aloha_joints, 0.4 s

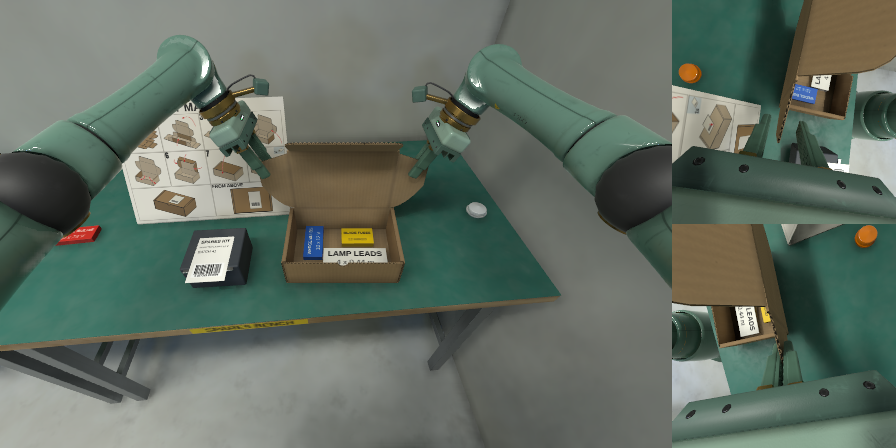R joints 91 21 -74 42 132 -104 -38, 650 -170 990, -1 42 -91, 100 0 -1, 2. L joints 89 19 -64 44 126 -109 -31, 647 151 1004, -1 -42 -91, -100 -1 1, 36. Torso joints 315. Base. Head 0 47. Camera 155 0 1351, 68 0 -73, 0 -100 0
[1.547, 0.332, -1.114, 0.775, 2.192, -1.910, -0.539, 0.33, 1.592, 0.364, -1.294, 0.729, 2.302, -1.818, -0.657, 0.02, 0.315, 0.000, 0.000, 0.000, 0.001, 0.819]

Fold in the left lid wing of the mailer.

[1.525, 0.320, -1.113, 0.773, 2.165, -1.879, -0.555, 0.33, 1.592, 0.364, -1.293, 0.728, 2.303, -1.819, -0.657, 0.00, 0.315, 0.000, 0.000, 0.000, 0.001, 0.821]
